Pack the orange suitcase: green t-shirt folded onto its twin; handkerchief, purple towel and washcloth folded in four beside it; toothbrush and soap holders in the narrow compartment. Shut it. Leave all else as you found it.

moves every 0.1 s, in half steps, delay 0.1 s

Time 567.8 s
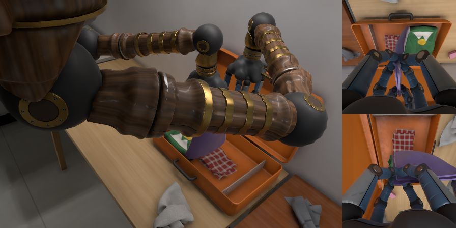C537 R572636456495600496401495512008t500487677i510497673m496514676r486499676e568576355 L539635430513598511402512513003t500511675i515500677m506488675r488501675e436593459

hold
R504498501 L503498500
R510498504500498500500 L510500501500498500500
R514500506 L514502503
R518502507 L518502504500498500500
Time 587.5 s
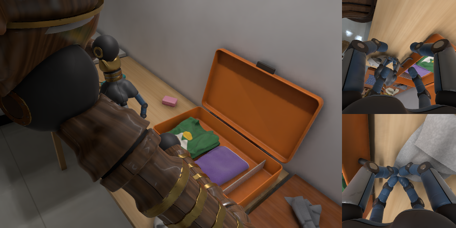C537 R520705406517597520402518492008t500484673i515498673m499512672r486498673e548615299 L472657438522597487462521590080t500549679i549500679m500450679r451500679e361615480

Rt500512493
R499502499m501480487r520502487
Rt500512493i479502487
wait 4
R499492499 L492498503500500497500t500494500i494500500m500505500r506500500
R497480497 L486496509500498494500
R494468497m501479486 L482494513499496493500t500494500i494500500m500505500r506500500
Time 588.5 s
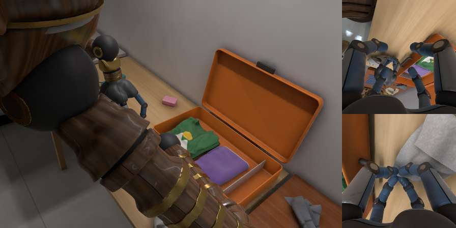C537 R520704406516597520402518492007t500485674i515498673m499512673r486499673e548615298 L471657438523596487462521590078t500548679i548500679m500451679r452500679e360615480

R492458497t500513492i478502486e506492497 L477494514497496492500t500495500i494500500m500505500r506500500
R492450497e507490499 L472492517499496490500m500505500
R493442499r521501486e511486503 L467492521499494487500t500496499i495500499m500504499r505500499
R492436500499498501500e514486508 L466492523497492486500t500499500i499500500m500503500r501500500
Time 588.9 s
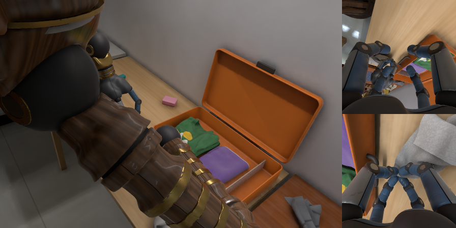C537 R519696406516596520402518492007t500485674i515498673m499512673r486499673e549612297 L467655442530595487460525588064t500541679i541500679m500457679r459500679e350617478

R490432504 L463492525497492486500
R490430507499498501500 L463492528497492486500
R487430510 L465494527497492486500
R486428511497498500500 L465496527497492486500
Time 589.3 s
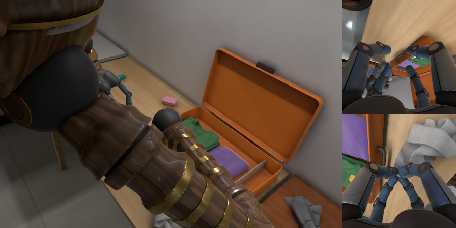C537 R517681406515597520402517491007t500485674i515498674m499512673r486499673e553609299 L460653448541590487458531585060t500540679i539500679m500460679r460500679e333621472

R484428513496498501500e516492538 L463494525497494486500
R483430514497498503500e513494541 L463494525499494484500
R480432517499498501500e513492547 L465498524499492484500
R479434518497498500500e516492555 L466498525497492486500
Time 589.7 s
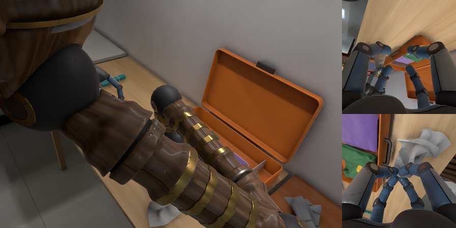C537 R514665409514597519402516489007t500485674i515498674m499512673r486499673e556606306 L453652454552585488458537582060t500540679i540500679m500460679r460500679e317623462

R479438518499496501500e527466561 L465496527497492486500
R479442521499498501500e537446565 L465498527497492486500
R477444523499498501500e537434571 L466498525497492486500
R476450524499498501500e533434569 L466500525497492486500
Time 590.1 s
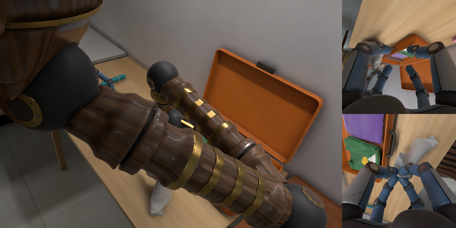C537 R510651414513598518402515487007t500485674i515498674m499512673r486499673e562599319 L446652460562578490457544579060t500540679i540500679m500460679r460500679e303624451

R475454525499498501500e521448569 L466500525497494486500
R473454533e520442574 L466500525499494484500
R469454540500498500500e514442579 L466500525499496484500e458490458
R466456545e502462581 L467502524499496484500e453470476
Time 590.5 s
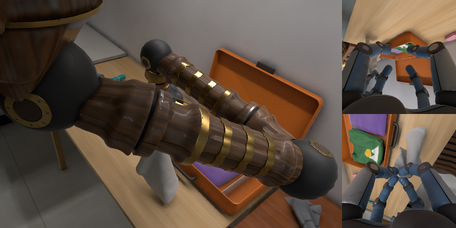C537 R504640420512598517402514486007t500485674i515498674m499512673r486499673e568585335 L439652466571570492458550576060t500540679i540500679m500460679r460500679e293624439

R466460548500498503500e500454579 L466502525500498483500e449456489
R465464552e500436582 L466504525500498483500e452452494
R463464554500498500500e492452582 L467504524499498484500e456452496
R463466554e482476575 L467504524500498483500e462454496
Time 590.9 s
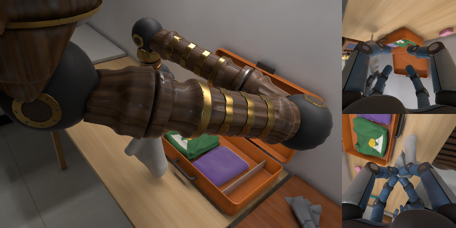C537 R497631431511598517402514484007t500485674i515498674m499512673r486499673e569573354 L432652472579561493463556574060t500540679i540500679m500460679r460500679e281615434

R465472555501498501500e479486569 L467504524499498482500e467460493
R466476554 L469506525499498482500e476472490
R468480552501498501500 L469508525499498484500e483486486
R468484552503496500500 L470508524499498484500e489500480
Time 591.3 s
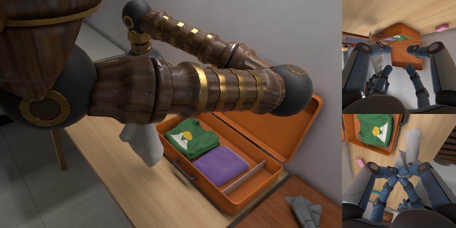C537 R488625444511598517402514483007t500485674i515498674m499512673r486499673e564568371 L425653479587550494470561573060t500540679i540500679m500460679r460500679e274606432

R468486552 L470508524500498483500e496512473
R469486554500498500500 L470508524500496483500e501522467
R469486554500498500500 L472510523499496484500e507530467
R469488554501496499500 L472510523499498484500e506520480
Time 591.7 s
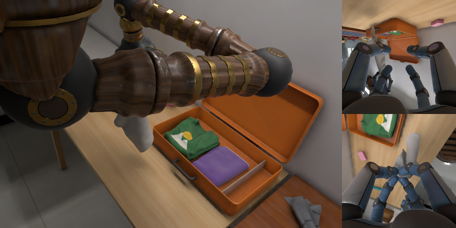C537 R481622457510598517403514481007t500485674i515498674m499512673r486499673e557566385 L419655485592538496476565572060t500540679i540500679m500460679r460500679e272608426

R469488557 L472508523500498483500e501504496
R472490557503498500500 L472510523500498483500e501500501
R475494551 L473512521500498486500e504504501
R477494542501498501500 L480510517500498489500e506506503
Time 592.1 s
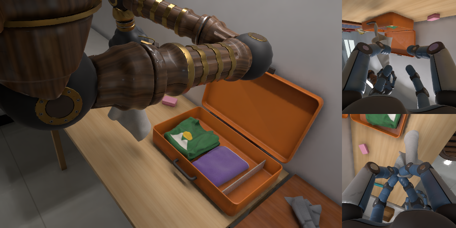C537 R474620471511598517403514479007t500485674i515498674m499512673r486499673e550563397 L412657491596526497484568571060t500540679i540500679m500460679r460500679e272610423

R482496535 L484506513499498490500e507508504
R486496528503498500500 L487504510500500492500e507508504
R489498520 L492504506500500494500e506508503
R496498507 L496502501e504506501
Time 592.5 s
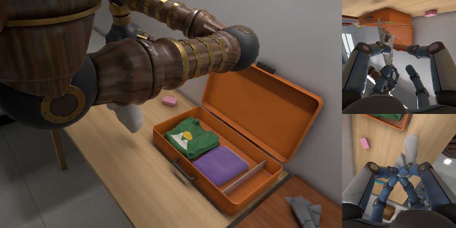C537 R470619480510598517404514478007t500485674i515499674m499512673r486499673e544562403 L408659495598518498489570571060t500540679i540500679m500460679r460500679e273612423

Le503502503
R501498496
hold
hold
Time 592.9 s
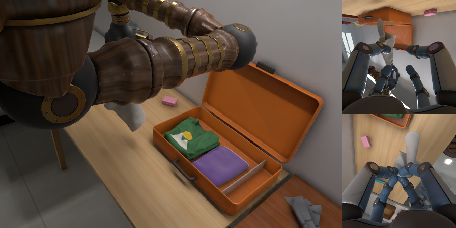C537 R469619481510598518404514478007t500485674i515499674m499512673r486499673e543562404 L407659495598517498489570571060t500540679i540500679m500460679r460500679e273612422

hold
R501498496 L503498497
R503498494 L504498496
R503498494
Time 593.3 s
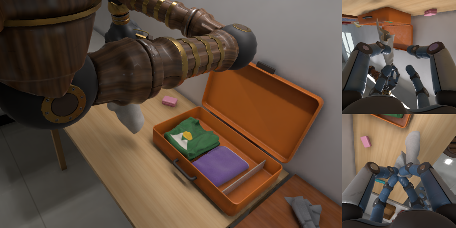C537 R469619481510598518404514478007t500485674i515499674m499512673r486499673e543562404 L408659495598517498489570571060t500540679i540500679m500460679r460500679e273612422

hold
hold
hold
hold
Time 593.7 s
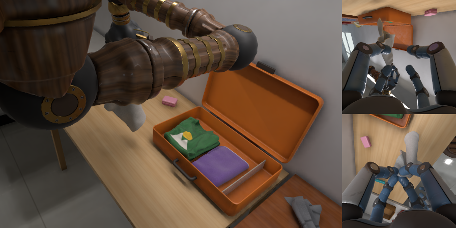C537 R469619481510598518404514478007t500485674i515499674m499512673r486499673e544562404 L408659495598518498489570571060t500540679i540500679m500460679r460500679e273612422

hold
hold
hold
hold
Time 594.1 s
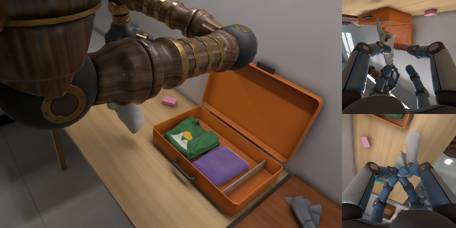C537 R469619481510598518404514478007t500485674i515499674m499512673r486499673e544562404 L408659495598518498489570571060t500540679i540500679m500460679r460500679e273612422

hold
hold
hold
hold
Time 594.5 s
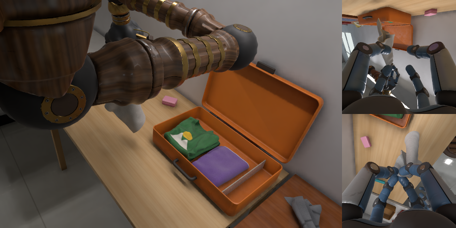C537 R469619481510598518404514478007t500485674i515499674m499512673r486499673e544562404 L408659495598518498489570571060t500540679i540500679m500460679r460500679e273612423

hold
hold
hold
hold
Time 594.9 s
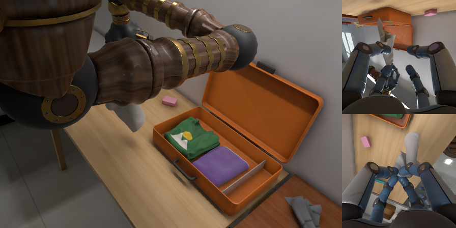C537 R469619481510598518404514478007t500485674i515499674m499512673r486499673e544562404 L408659495598518498489570571060t500540679i540500679m500460679r460500679e273612422

hold
hold
hold
hold
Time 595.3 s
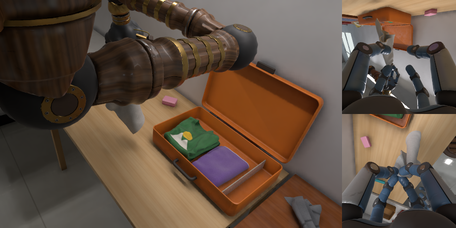C537 R469619481510598518404514478007t500485674i515499674m499512673r486499673e544562404 L408659495598518498489570571060t500540679i540500679m500460679r460500679e273612422

hold
hold
hold
hold
